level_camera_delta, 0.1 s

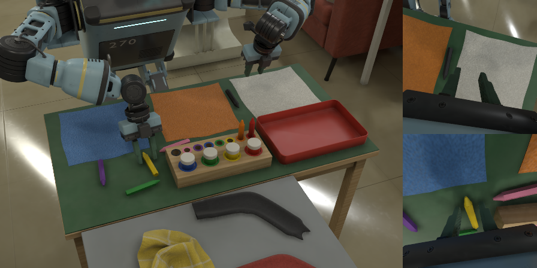R -146 956 971, 15 94 -31, 89 1 45, 34. L 183 861 1277, -13 94 32, 94 1 35, 37. Base. Camera 1731, 1 67 75, 100 -1 0

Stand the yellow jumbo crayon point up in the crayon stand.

R500500500500500500495 L500500500 B500500500
